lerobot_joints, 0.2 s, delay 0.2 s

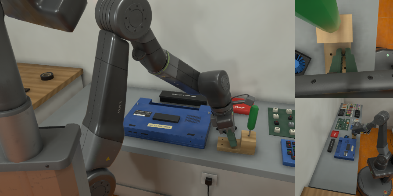R joints 51 29 99 -22 42 68, 267 -444 855, -8 -31 -95, -97 23 0, 6. Torso joints 326. Base. Camera -486 -192 1438, 88 3 -47, 0 -100 -5
{"j1.pos": 51.1, "j2.pos": 28.6, "j3.pos": 99.3, "j4.pos": -22.3, "j5.pos": 42.5, "j6.pos": 67.5, "grip.pos": 6, "t1.pos": 325.7, "forward.pos": 0.0, "left.pos": 0.0, "turn_left.pos": 0.0}

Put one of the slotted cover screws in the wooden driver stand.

{"j1.pos": 51.1, "j2.pos": 28.8, "j3.pos": 99.5, "j4.pos": -22.5, "j5.pos": 42.1, "j6.pos": 67.8, "grip.pos": 16, "t1.pos": 325.7, "forward.pos": 0.1, "left.pos": 0.2, "turn_left.pos": 0.0}
